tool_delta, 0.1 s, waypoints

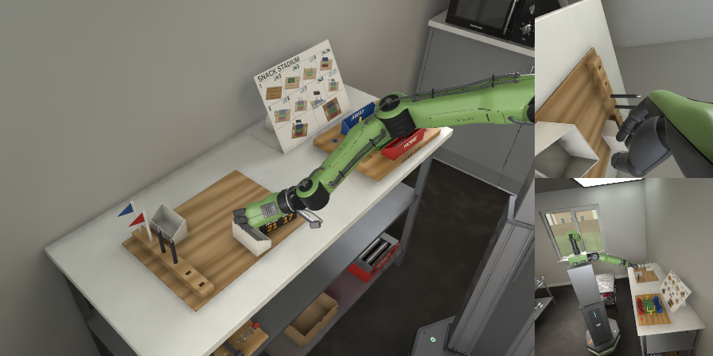R -58 923 902, -45 67 60, -82 -4 -57, 16, tips 15 31 124, 21 63 125, 4 62 125, -12 63 121. Base. Camera 1917, 0 65 76, 100 0 0

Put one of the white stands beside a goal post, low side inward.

R517502531492503487500t500499500i500501500m500499499r500500500 B500500500
